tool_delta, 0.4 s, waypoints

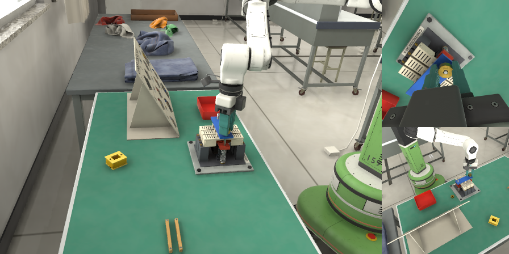R 130 499 883, 0 100 0, -48 0 -88, 27. Base. Camera 639, 2 49 87, 100 -4 0

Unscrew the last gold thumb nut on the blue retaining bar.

R500500501500499397474
